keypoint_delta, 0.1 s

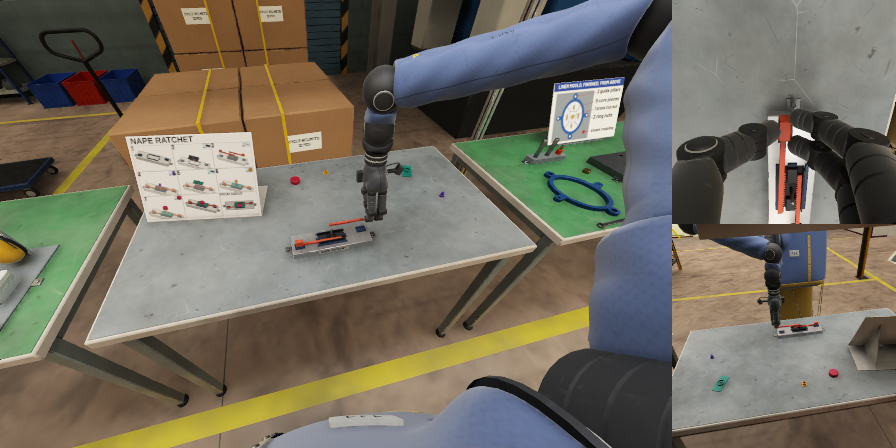R 106 530 565, 1 100 -5, 19 -5 -98, 7, tips 0 -15 176, 15 15 178, -15 15 178. Base. Camera 620, 0 72 70, 100 0 0

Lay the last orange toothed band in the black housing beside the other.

R479512491500500492498500506t500512495i500491497m500491497 B500500500
